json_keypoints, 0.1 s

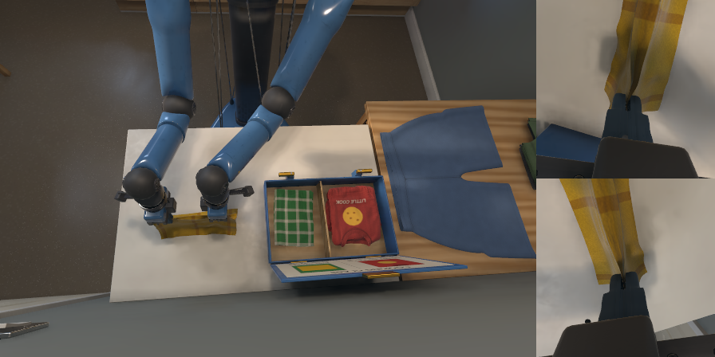R 594 -285 103, 20 1 -98, 98 0 20, 3. L 593 -123 103, 20 1 -98, -98 -1 -20, 3. Base. Camera 751 -47 947, -31 9 -95, 6 100 7
{"right": {"points": [569.9, -286.1, 220.7, 582.6, -285.5, 100.8, 604.9, -285.4, 105.4]}, "left": {"points": [569.2, -123.6, 220.2, 581.9, -123.0, 100.3, 604.2, -122.9, 104.8]}, "base": [0.0, 0.0, 0.000]}

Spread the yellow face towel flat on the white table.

{"right": {"points": [570.8, -285.5, 234.0, 590.1, -285.7, 115.2, 609.5, -285.6, 120.0]}, "left": {"points": [569.7, -124.1, 233.4, 588.5, -123.3, 114.4, 609.6, -123.2, 119.7]}, "base": [0.0, -0.1, 0.000]}
